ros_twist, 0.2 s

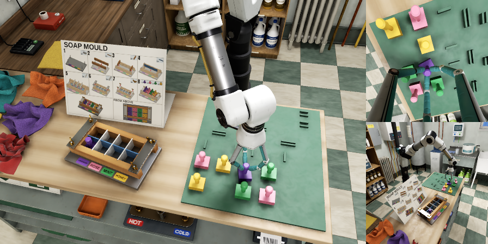R 446 -538 69, 0 0 -100, 26 96 0, 16, tips 0 -13 199, 12 7 199, -14 8 199. Base. Camera 708 -1007 914, -49 42 -76, 70 71 -6

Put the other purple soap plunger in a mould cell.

twist: {linear: {x: -0.001, y: 0.001, z: 0.076}, angular: {x: 0.00, y: 0.00, z: 0.00}}
gripper: {position: 0.002}
thumb: {thumb_x: 0.000, thumb_y: 0.000, thumb_z: 0.000}
index: {index_x: 0.000, index_y: 0.000, index_z: 0.000}
middle: {middle_x: 0.000, middle_y: 0.000, middle_z: 0.000}
cmd_vel: {linear: {x: 0.000, y: 0.000}, angular: {z: 0.00}}
